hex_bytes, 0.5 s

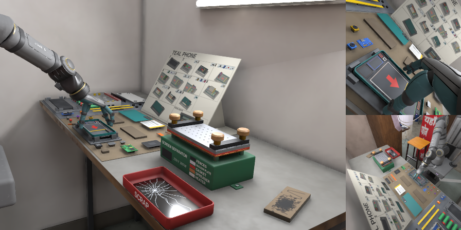R -242 321 1009, 0 100 0, 84 0 54, 81, tips 13 -10 103, 18 88 105, 3 89 105. Base. Camera 353, 1 26 96, 100 -4 0

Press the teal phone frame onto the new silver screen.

8027FA7B480080080000280182C80D8007EB8078007E5807800800800
